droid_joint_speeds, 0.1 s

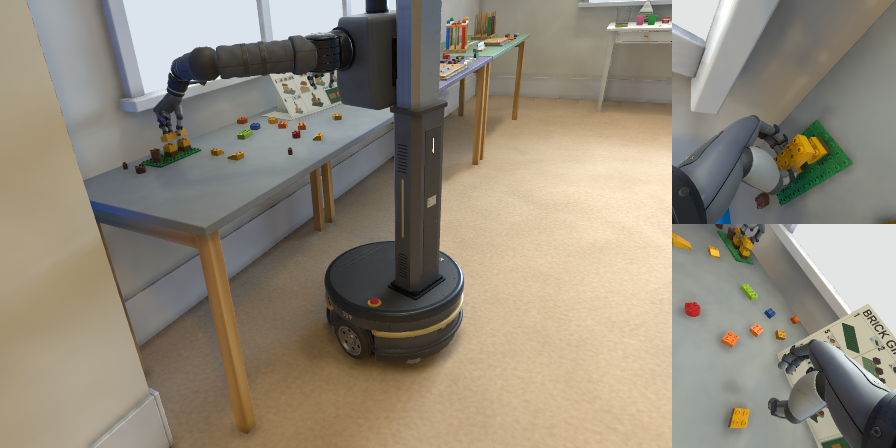R joints 90 56 -88 124 75 -58 27, 469 -123 903, 0 0 -100, 70 71 0, 46, tips 15 16 124, 23 77 126, 6 77 125, -10 40 66, -21 40 59. L joints 92 66 -100 84 65 -71 36, 566 496 837, -29 19 -94, -93 -30 22, 25, tips 15 -26 124, 23 -66 125, 5 -66 125, -10 -43 55, -22 -42 51. Torso joints 590. Base. Camera -1044 1208 1266, 67 -60 -44, -69 -72 -6

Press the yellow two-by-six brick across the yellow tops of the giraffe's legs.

[0.00, 0.00, 0.00, 0.00, 0.00, 0.00, 0.00, 0.52, 0.000, 0.000, 0.000, 0.000, 0.000, 0.000, 0.000, 0.000, 0.000, 0.000, 0.000, 0.000, 0.000, 0.000, 0.000, 0.00, 0.00, 0.00, 0.00, 0.00, 0.00, 0.00, 0.89, 0.000, 0.000, 0.000, 0.000, 0.000, 0.000, 0.000, 0.000, 0.000, 0.000, 0.000, 0.000, 0.000, 0.000, 0.000, 0.000, 0.000, 0.000, 0.00]
